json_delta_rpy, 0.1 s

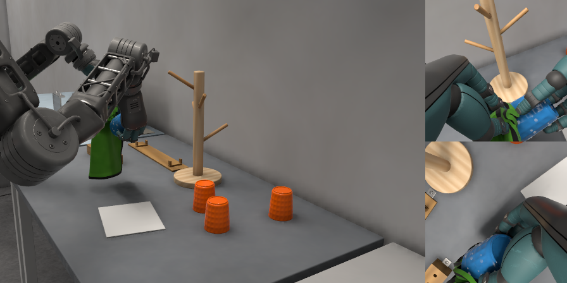R 455 -55 997, 5 88 -47, 18 -47 -87, 44, tips 15 17 125, 21 77 126, 4 77 126, -13 68 122. L 455 -2 1022, -1 -34 -94, -100 5 -1, 3, tips 16 -32 124, 22 -50 126, 4 -49 125, -12 -47 122. Base. Camera 7 -1094 1262, 55 79 -27, 82 -56 2

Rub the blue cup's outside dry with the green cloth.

{"right": {"position": {"x": 0.4, "y": 0.8, "z": 0.9}, "rotation": {"roll": -0.5, "pitch": -8.8, "yaw": 4.5}, "grip": 0.31}, "left": {"grip": 0.00}}
